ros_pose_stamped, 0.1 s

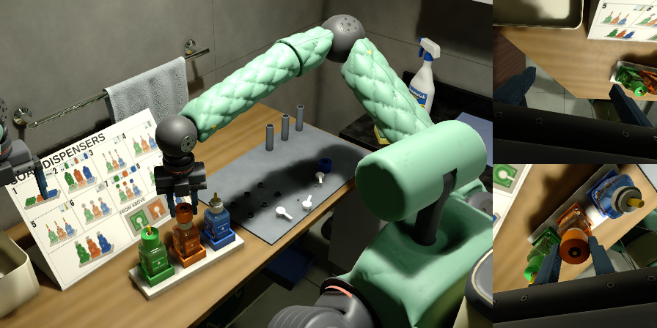R 533 226 990, 1 0 -100, -44 -90 -1, 40. L 598 557 1137, 0 0 -100, 0 -100 0, 110. Camera -268 643 1776, 64 -48 -59, -60 -80 -1
right_pose: {position: {x: 0.5328, y: 0.2257, z: 0.9901}, orientation: {x: -0.974, y: 0.228, z: -0.005, w: 0.002}}
right_gripper: {position: 0.0398}
left_pose: {position: {x: 0.5984, y: 0.5574, z: 1.1370}, orientation: {x: -1.000, y: -0.001, z: 0.001, w: 0.000}}
left_gripper: {position: 0.1100}

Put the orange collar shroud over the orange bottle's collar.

right_pose: {position: {x: 0.5321, y: 0.2265, z: 0.9858}, orientation: {x: -0.951, y: 0.308, z: -0.006, w: 0.004}}
right_gripper: {position: 0.0332}
left_pose: {position: {x: 0.5977, y: 0.5573, z: 1.1375}, orientation: {x: -1.000, y: -0.001, z: 0.001, w: 0.001}}
